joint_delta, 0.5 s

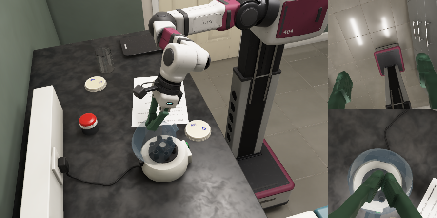R joints 5 93 103 69 -95 99, 368 -603 193, 9 -42 -91, -100 -8 -6, 0. L joints 111 4 10 -156 115 -156, 525 -27 316, 0 0 -100, 0 -100 0, 100. Torso joints 846. Camera 943 -678 794, -71 14 -69, 25 97 -6

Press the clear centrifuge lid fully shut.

R503414621469413614501 L497500506500503501500
